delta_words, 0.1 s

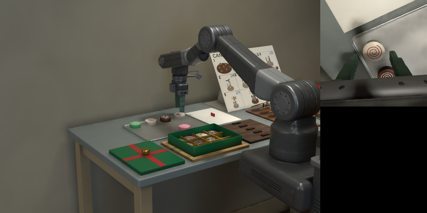R 85 630 2082, 0 100 0, 25 0 -97, 62. Base. Camera 685, 0 29 96, 100 1 0

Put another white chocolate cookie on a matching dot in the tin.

R down 3 B500500500
